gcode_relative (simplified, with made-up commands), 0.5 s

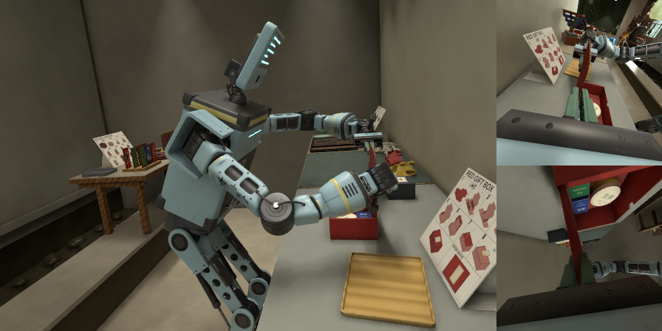R 576 -63 176, -6 91 -40, -100 -7 0, 8. L 576 164 249, 7 -96 -28, -100 -7 1, 5. Base. Camera 535 -1250 546, -31 93 -22, 95 29 -11

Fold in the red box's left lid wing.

T1 G91 G1 X-7.2 Y-0.3 Z-0.9 A0.4 B-4.0 C0.4 S5.5
T2 G91 G1 X-22.0 Y14.6 Z-68.8 A8.1 B-3.5 C-0.5 S0.0
